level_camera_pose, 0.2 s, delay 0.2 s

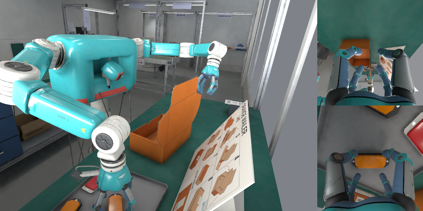R -96 439 374, 0 100 0, 54 0 84, 75, tips 0 -44 123, 44 0 123, 0 44 123, -44 0 123. L 241 267 879, -24 90 -36, 94 31 13, 50, tips 0 32 123, 32 0 123, 0 -32 123, -32 0 123. Base. Camera 475, 2 37 93, 100 -5 0
R476610344500600500554500584075t500500500i500500500m500500500r500500500 L560567470476590464594531513050t500500500i500500500m500500500r500500500 B500500500

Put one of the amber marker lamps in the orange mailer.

R476614344500600500554500584075r499500500 Li499500500
